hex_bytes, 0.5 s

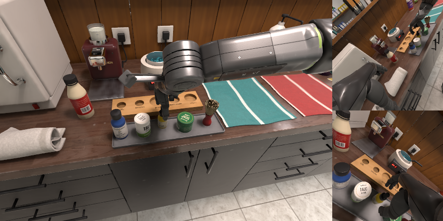R -4 336 359, 0 100 0, -20 0 98, 57, tips 15 11 124, 24 83 126, 6 83 125, -10 40 66, -21 39 59. L -392 182 159, 0 100 0, -28 0 -96, 96, tips 15 12 123, 21 -106 124, 4 -106 125, -13 -107 122, -28 -104 102. Base. Head -11 39. Camera 1335, 1 69 72, 100 -2 0

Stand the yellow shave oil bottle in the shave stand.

80480C9D9800800800680800800800800800800800800800800800800800800800800800800800800800000800800800800800800800800800800800800800800800800800800800800
